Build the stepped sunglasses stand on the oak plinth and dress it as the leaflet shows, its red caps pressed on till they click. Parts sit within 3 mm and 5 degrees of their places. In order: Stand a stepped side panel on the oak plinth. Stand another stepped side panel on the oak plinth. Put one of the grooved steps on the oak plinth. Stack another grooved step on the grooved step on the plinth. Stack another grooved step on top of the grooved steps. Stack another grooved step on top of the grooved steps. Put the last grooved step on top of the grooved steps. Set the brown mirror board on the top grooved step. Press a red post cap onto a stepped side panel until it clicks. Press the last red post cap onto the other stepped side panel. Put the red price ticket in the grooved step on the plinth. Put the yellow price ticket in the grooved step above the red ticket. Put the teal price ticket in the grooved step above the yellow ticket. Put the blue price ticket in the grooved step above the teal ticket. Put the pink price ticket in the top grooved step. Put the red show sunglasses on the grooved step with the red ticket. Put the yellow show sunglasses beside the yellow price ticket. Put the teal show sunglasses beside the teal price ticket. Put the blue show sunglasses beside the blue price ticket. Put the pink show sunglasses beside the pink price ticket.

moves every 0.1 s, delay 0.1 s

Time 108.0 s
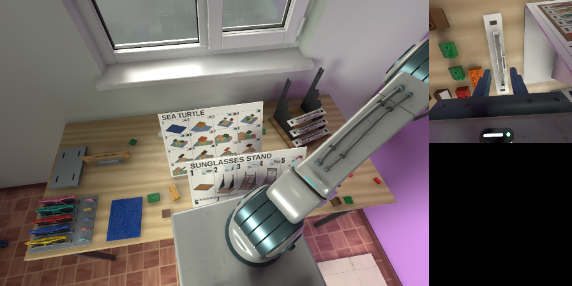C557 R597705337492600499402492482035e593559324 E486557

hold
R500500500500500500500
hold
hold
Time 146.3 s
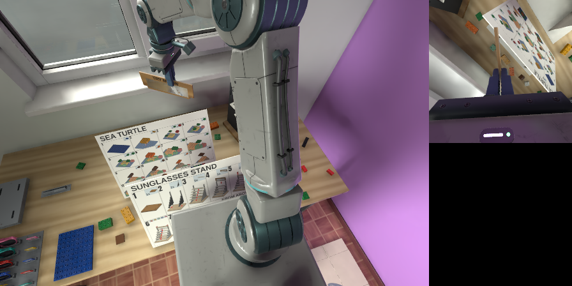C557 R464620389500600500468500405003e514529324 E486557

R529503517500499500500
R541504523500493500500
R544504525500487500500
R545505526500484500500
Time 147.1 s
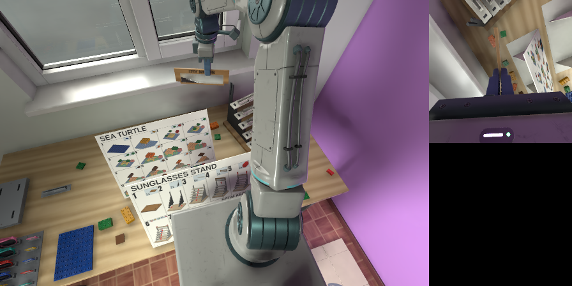C557 R501624411499600500505500400003e529534333 E486557

R546506525500483500500
R546506526500483500500
R545506527500483500500
R544506528500484500500
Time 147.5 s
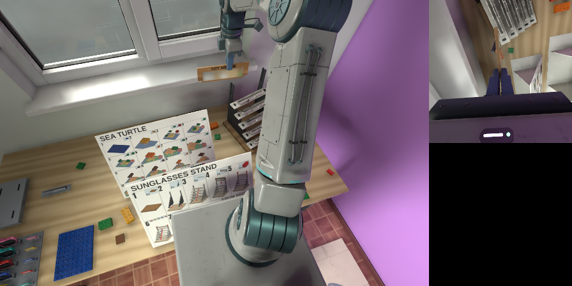C557 R518627421499600499527500404003e538540340 E486557

R544506529501484500500
R543505530501483500500
R541505528500484500500
R530509521500488500500
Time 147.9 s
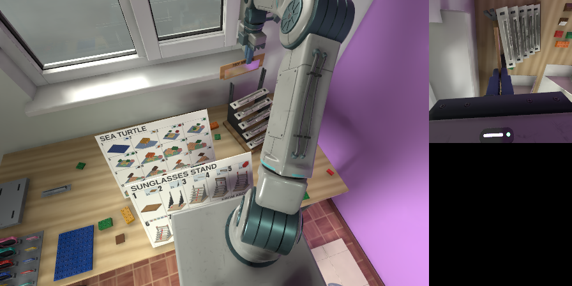C557 R538630435499600499552500414003e547551348 E486557

R518513512501493499500
R507509505501497499500
hold
hold
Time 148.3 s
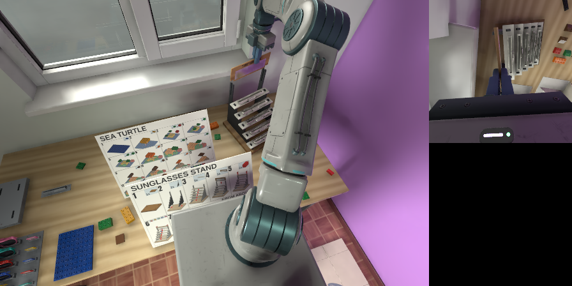C557 R541633437500600500555500417003e549555351 E486557

hold
R499503500
R499506500
R500507500
R500506500
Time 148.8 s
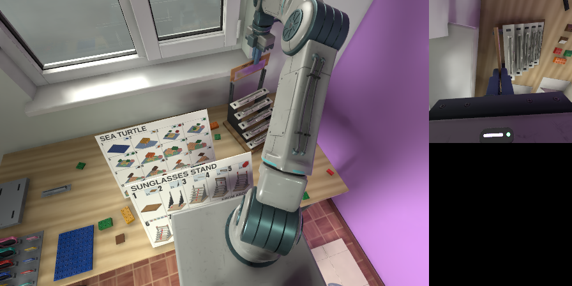C557 R541634437500600500555500417003e549555351 E486557

R500505500
R500505500
R500506500
R500506500
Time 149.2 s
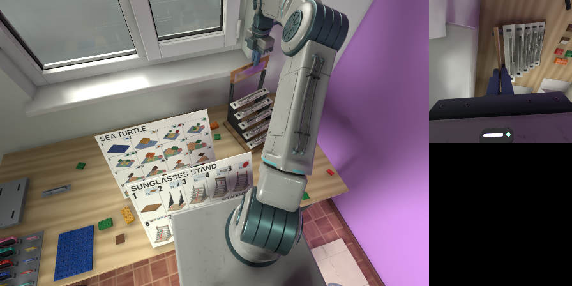C557 R541637437500600500555500417003e549556352 E486557

R499506500
R499506499
hold
hold
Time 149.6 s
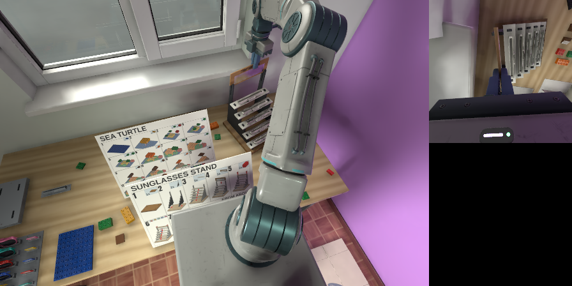C557 R541640437500600500555500417003e549557352 E486557

hold
R500511500
R500522500
R500527500
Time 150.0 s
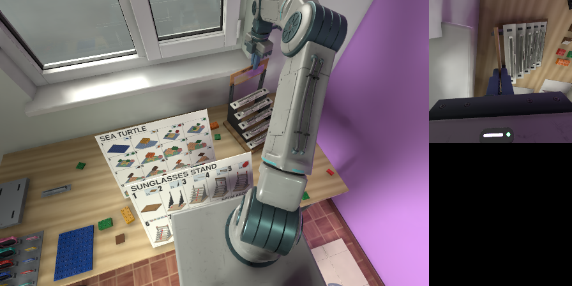C557 R541643437500600500555500417003e549558353 E486557

R500524500
R500518500
R500513500
R500511500
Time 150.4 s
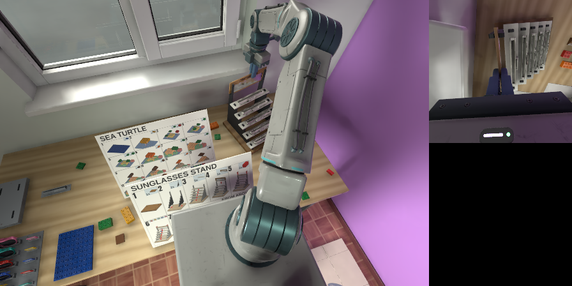C557 R541652437500600500555500417003e550561355 E486557

R500509499
R500505500
hold
hold
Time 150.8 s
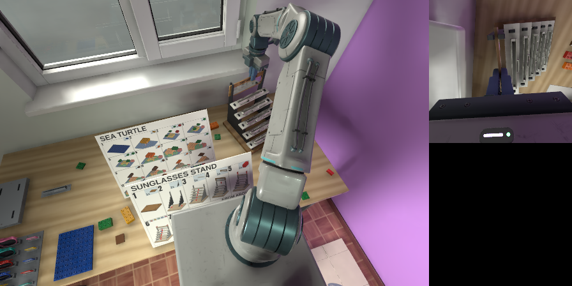C557 R541655437500600500555500417003e550562356 E486557

R500503500500500500519
hold
hold
hold
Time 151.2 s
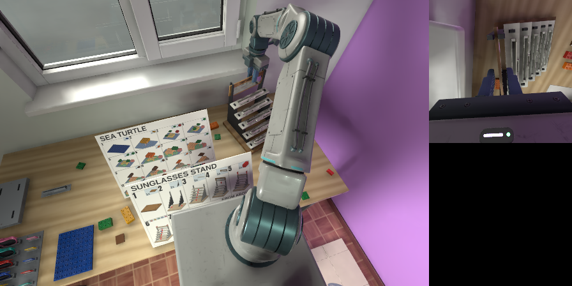C557 R541655437500600500555500417022e550563356 E486557

hold
hold
R500492500
R500484499
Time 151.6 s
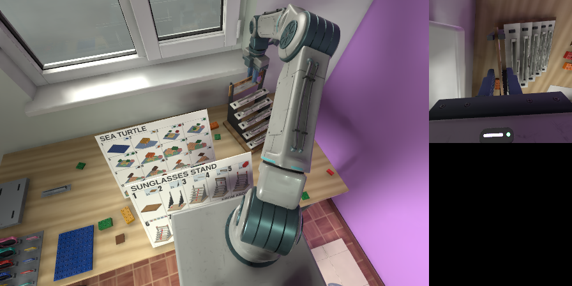C557 R541654437500600500555500417022e550562355 E486557

R502481498500502500500
R504483496500504500500
R507485493500506500500
R510485489500508500500
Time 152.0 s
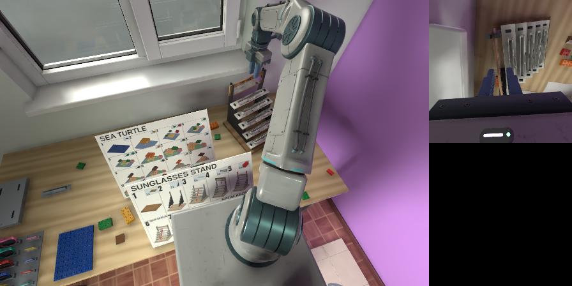C557 R543647435500600500551500414022e550557352 E486557

R515485482500511500500
R521485477500514501500
R527489472500517501500
R532496469499519500503
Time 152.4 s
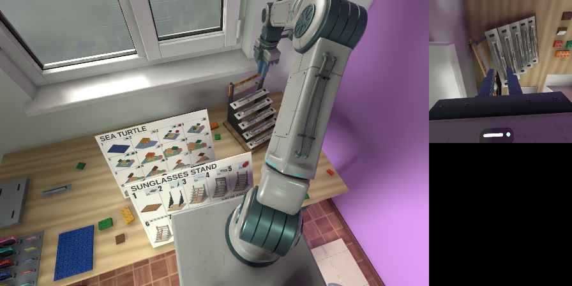C557 R551641426499600501532501405022e554548344 E486557

R533504467499519500500
R532510468500519500500
R531514469500519500500
R530517470500519500500
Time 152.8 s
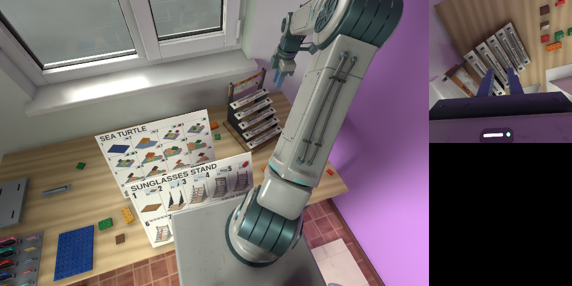C557 R565645412499600501504501400025e558542336 E486557

R530520470499519500500
R529521470499519500503
R527523470500519500500
R526525470500519499500
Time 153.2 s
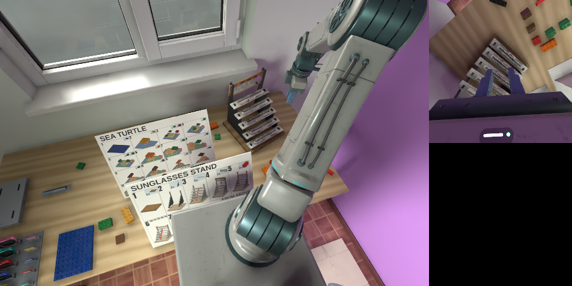C557 R578654399499600500475500403028e562541332 E486557

R525527471500519499500
R524528472500519500500
R522529471500519500500
R521529471500519500503
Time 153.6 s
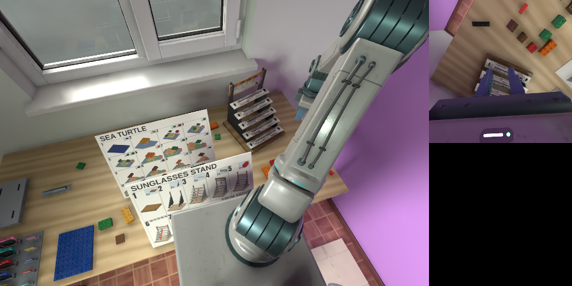C557 R589668385500600501446500416028e566542331 E486557

R519531471500519500500
R518532472499519500500
R516533472499520500500
R514534472500520500500
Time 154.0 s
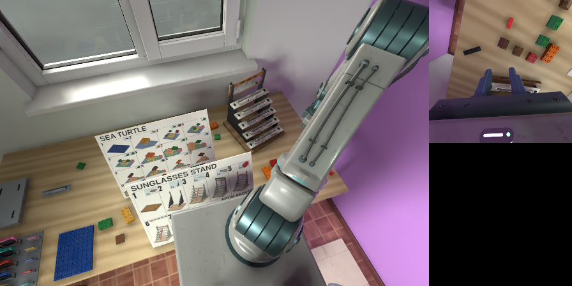C557 R596680375500600500426500433031e572548333 E486557

R512535471500519500500
R512535471500519499500
R510535472500519499500
R509535474500518500500
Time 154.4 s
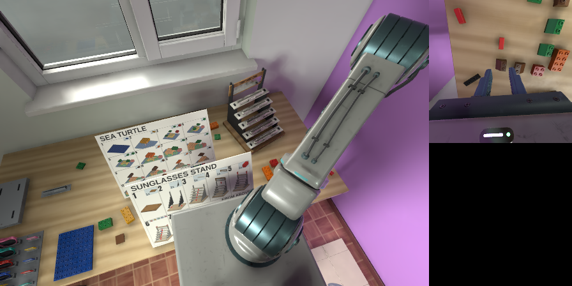C557 R602697361500600500408500460031e580556335 E486557

R506533480500514500500
R504528487500509500500
R502516494500504500500
hold
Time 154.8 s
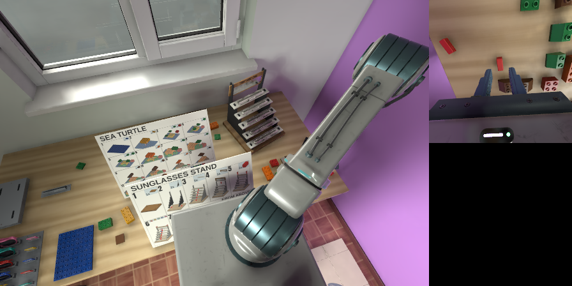C557 R604707356500600500404500471031e586564337 E486557

hold
R499500500
R499502500
R500512500500497500500
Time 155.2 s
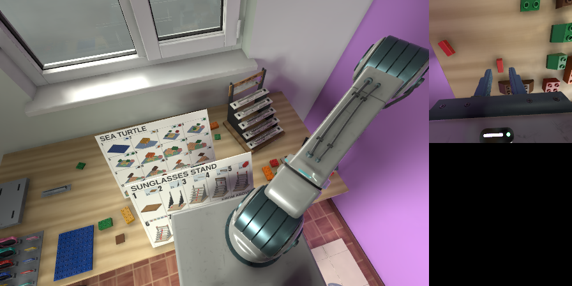C557 R603707356500600500404500471031e586564337 E486557

R500522501500495500500
R500524501500496500500
R500519501
R500510500
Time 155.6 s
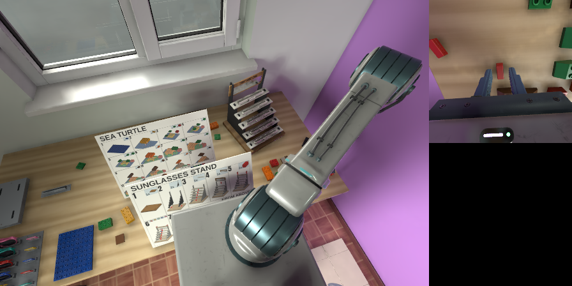C557 R603716356500600500406500466031e589572340 E486557

R500503500
hold
R500500500500500500469
hold
hold
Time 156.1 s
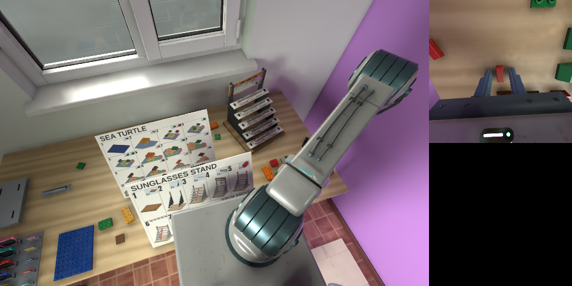C557 R604717357500600500406500466016e589573340 E486557

hold
hold
hold
R500484500500500499500
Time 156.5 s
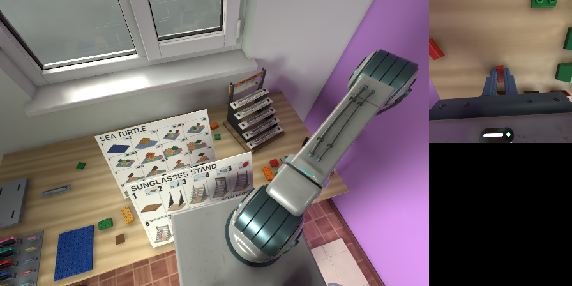C557 R603717357500600500406500466012e589573340 E486557

R499467502
R495458511501498497500
R491457522502497495500
R486459531502497494500
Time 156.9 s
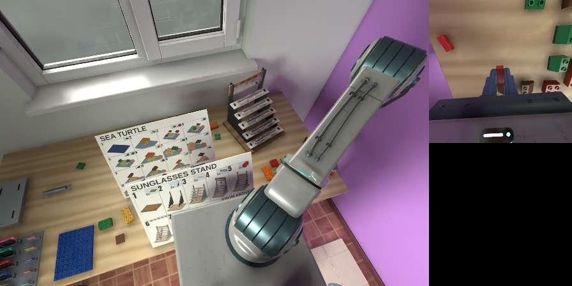C557 R602704360503600502407503464012e579559339 E486557

R482462536502497494500
R481465538503497493500
R480466539503497493500
R478466538503497494500
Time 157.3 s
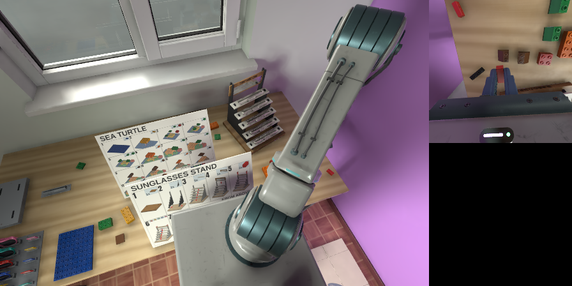C557 R595687375513599506409514461012e560549342 E486557

R478465538502497494500
R477465537502497494500
R476465536503497494500
R476466535503497493500
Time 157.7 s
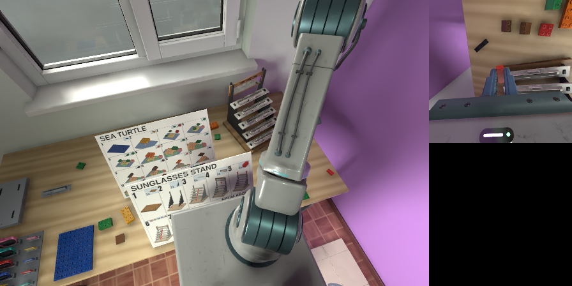C557 R585672391521597510413523457012e542543342 E486557

R476466536503497493500
R475467538503497494500
R475468538503497494500
R476470540504497494500
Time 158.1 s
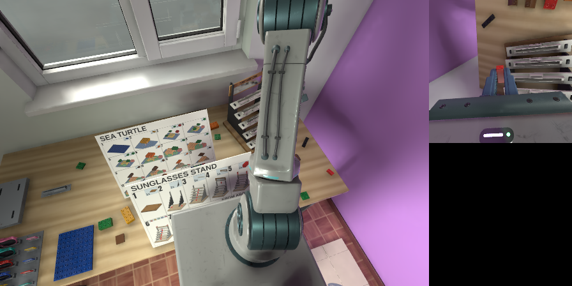C557 R574657407529594516417533455012e527541341 E486557

R476473541504497494500
R478479540503498494500
R481484536503498495500
R485489529502498496500
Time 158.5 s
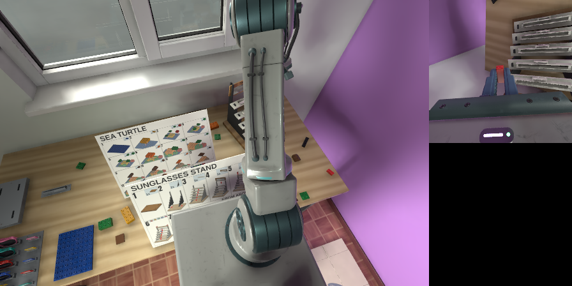C557 R564647424537591521422542453012e518544344 E486557

R489492523502498497500
R491495520502498498500
R492496519502499498500
R492497519502499498500
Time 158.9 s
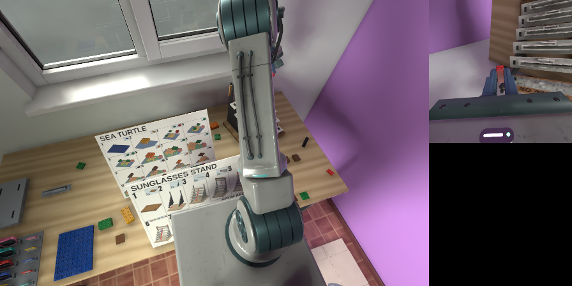C557 R558644435540588525425547453012e515548347 E486557

R492497519502499498500
R492497519501499498500e492512508
R493499518501499498500
R494505514501499498500
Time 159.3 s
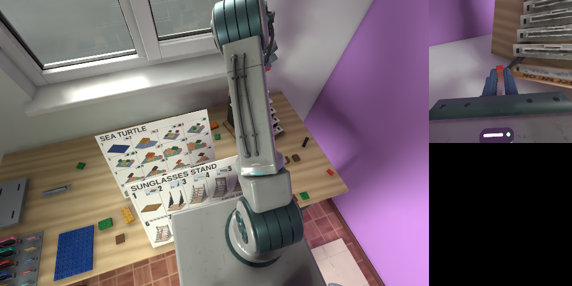C557 R555642442542587527427550453012e512553350 E486557

R496510510501499499500
R499508505
hold
hold
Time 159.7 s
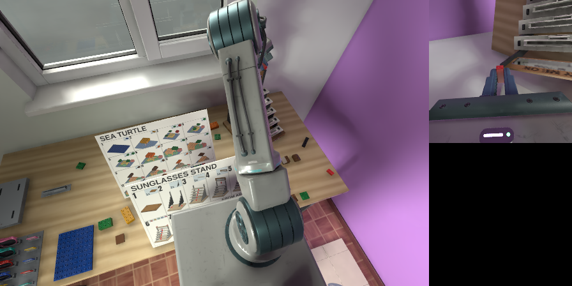C557 R554645446543586528428551453012e511556352 E486557

hold
R499503499
R499506498499500499500
R500505498
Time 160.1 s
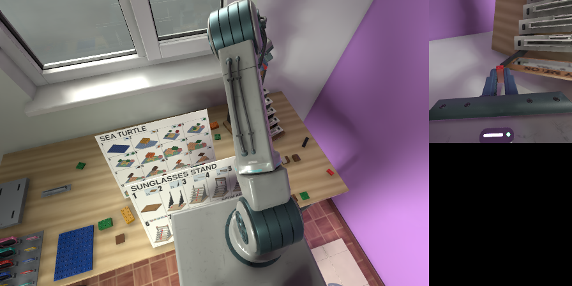C557 R554646445543586528428551453012e511556352 E486557

R501503500
R502501501
R503500502500500501500
R503500502498500503500
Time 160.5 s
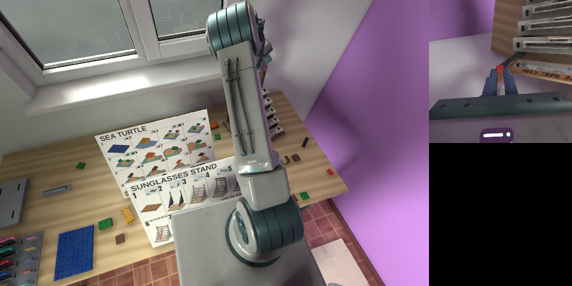C557 R554647445543586528429551452012e511557353 E486557

R502500501496500507500
R502501500493500511500
R501500500491500514500
R501501500490500516500
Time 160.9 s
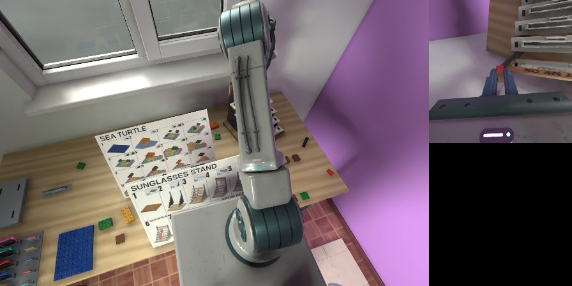C557 R555648446533592521423539449012e521558355 E486557

R500501501490500516500
R500502500490500516500
R499502500491500515500
R500503499493500512500
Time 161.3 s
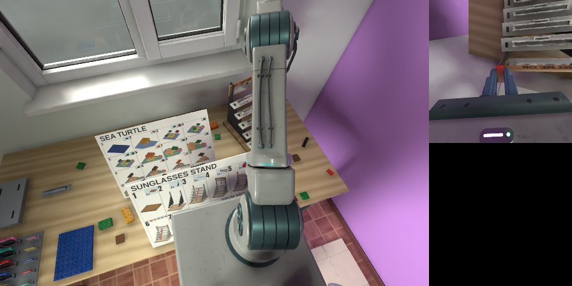C557 R555648446508600505417509445012e534565360 E486557

R499503499495500508500
R499503499497500504500
R500503500
R500503500
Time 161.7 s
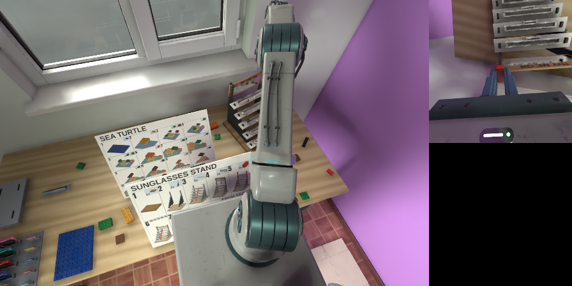C557 R555649446500600500417500445012e538570362 E486557

hold
hold
R500506500
R500510500
R500512500
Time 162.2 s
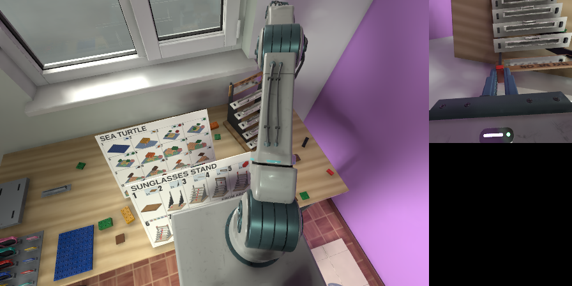C557 R555649446500600500417500445012e538570363 E486557

R500514500
R500514500
hold
R500511500
R500507499
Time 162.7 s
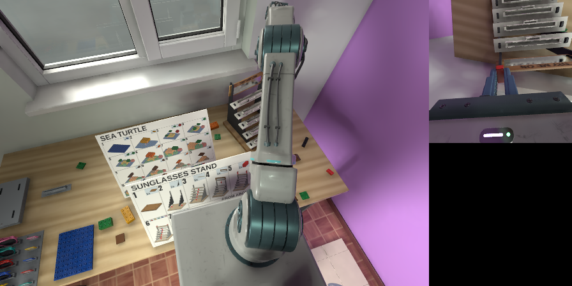C557 R555649446500600500417500445012e538570363 E486557

R500504500
R499502500
hold
hold
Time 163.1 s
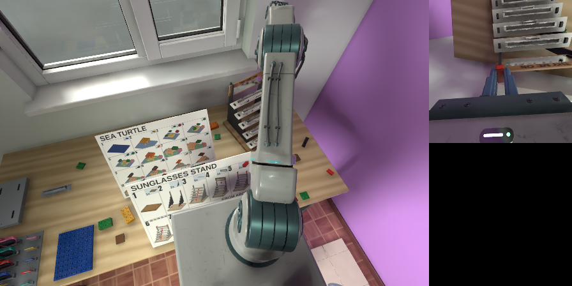C557 R555649446500600500417500445012e538570362 E486557

hold
R500499500
R500497500
hold
hold
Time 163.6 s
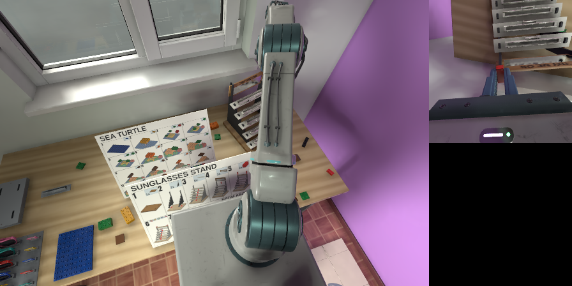C557 R555649446500600500417500445012e538569362 E486557

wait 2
R500500499
R500502499500500500514
hold
R500500500
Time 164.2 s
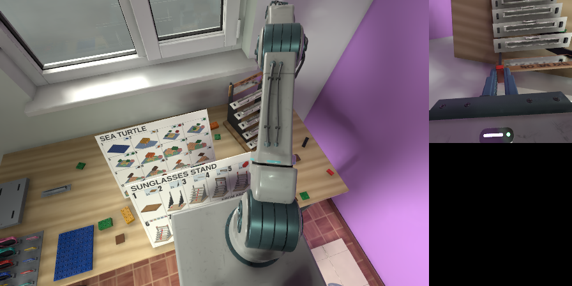C557 R555649446500600500417500445025e538569362 E486557

hold
hold
hold
hold
R505493492
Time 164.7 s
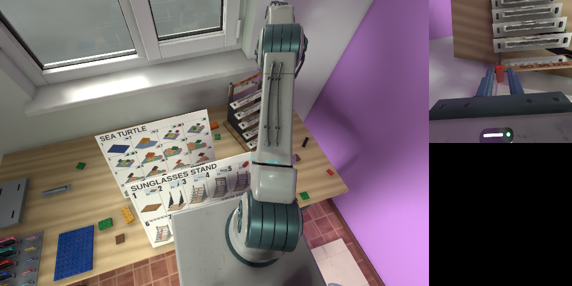C557 R555649446500600500417500445026e538570362 E486557

R511489482
R520494469500499500500
R525506460
R527514456500499500500
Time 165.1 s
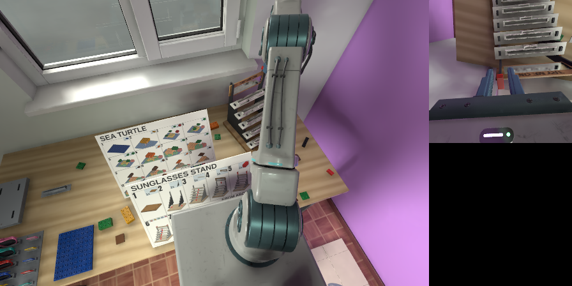C557 R561647436501600500417500444026e541558355 E486557

R526517456500498500500
R525520457
R524524458
R523527458499499500500
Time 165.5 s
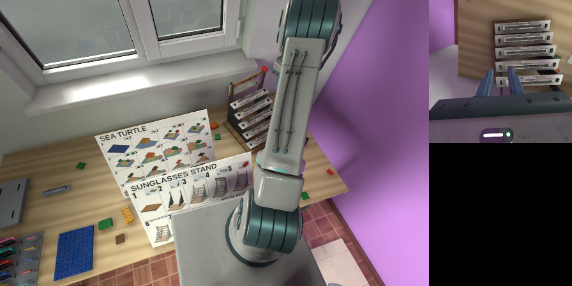C557 R572655418500600500418500442026e546549347 E486557

R522528459500498500503
R522530461500498500500e514498494
R523530462
R524531462500499500500
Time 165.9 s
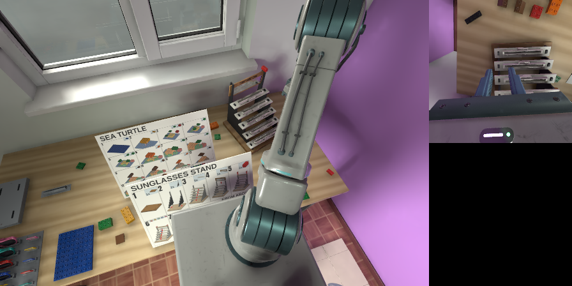C557 R582668400500600500420500440029e553548344 E486557

R524531462500498500500
R526531463
R527530465500499500500
R530528466500498500500
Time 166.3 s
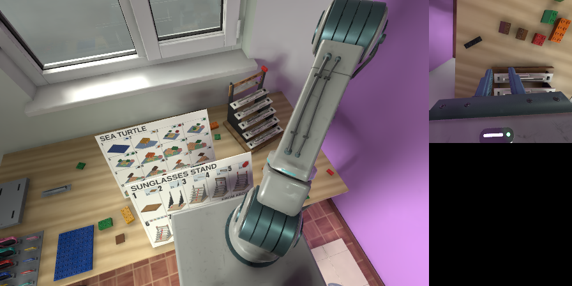C557 R593681384500600500421500439029e565552342 E486557

R533527466
R535525467500499500500
R537523468500499500500
R539521468500499500500
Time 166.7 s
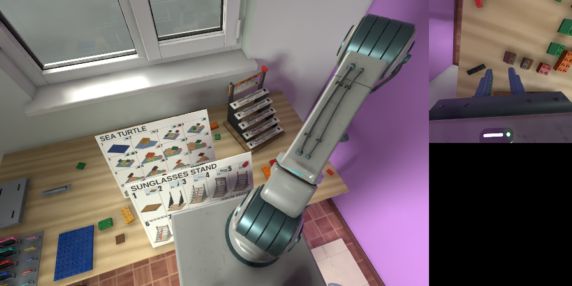C557 R608693370500600500422500437029e579558338 E486557

R540520469
R542518471
R541517473
R530518480
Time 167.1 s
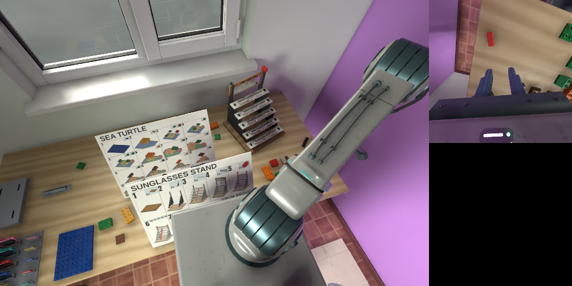C557 R625701357500600500423500437029e594566330 E486557

R518518489
R508511496
hold
hold
